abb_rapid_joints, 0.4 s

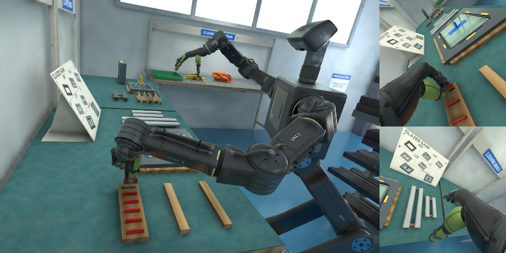R joints 109 67 -76 110 -104 82 -137, 497 -304 294, 17 0 -99, 99 0 17, 96, tips 15 -12 123, 21 106 124, 4 106 125, -13 107 122, -28 104 102. L joints 66 53 -56 63 108 -76 -64, 560 343 48, 3 -8 -100, -41 91 -9, 0, tips 15 -38 125, 25 -53 126, 7 -53 126, -9 -40 60, -21 -40 54. Torso joints 326. Base. Camera 378 952 454, 5 -94 -34, -98 -10 14
T_ROB_R: MoveAbsJ [108.9,66.9,-76.2,110.1,-104.0,82.3,-137.3], vmax, fine, tool0;
T_ROB_R: g_MoveTo 96.0;
T_ROB_R: Set_thumb [15.0,-12.0,123.1];
T_ROB_R: Set_index [21.1,105.6,124.2];
T_ROB_R: Set_middle [3.9,106.3,125.3];
T_ROB_R: Set_ring [-12.5,106.7,121.6];
T_ROB_R: Set_little [-28.2,104.4,102.2];
T_ROB_L: MoveAbsJ [65.9,53.1,-55.9,62.7,108.1,-76.2,-64.1], vmax, fine, tool0;
T_ROB_L: g_MoveTo 0.0;
T_ROB_L: Set_thumb [15.2,-38.2,124.5];
T_ROB_L: Set_index [24.6,-52.6,125.8];
T_ROB_L: Set_middle [6.6,-53.4,125.8];
T_ROB_L: Set_ring [-9.4,-39.9,60.1];
T_ROB_L: Set_little [-20.7,-40.0,54.4];
Set_torso [326.4];
Set_base [0.0,0.0,0.0];

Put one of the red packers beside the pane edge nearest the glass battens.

T_ROB_R: MoveAbsJ [109.0,66.7,-76.2,109.9,-103.9,82.5,-137.4], vmax, fine, tool0;
T_ROB_L: MoveAbsJ [68.1,57.3,-58.0,81.3,106.7,-71.9,-48.5], vmax, fine, tool0;
T_ROB_L: Set_thumb [16.1,-47.7,121.7];
T_ROB_L: Set_index [23.1,-47.3,124.0];
T_ROB_L: Set_middle [5.7,-48.4,122.9];
T_ROB_L: Set_ring [-10.4,-41.1,56.4];
T_ROB_L: Set_little [-21.0,-41.0,51.0];
Set_torso [325.0];
Set_base [0.1,0.0,0.0];
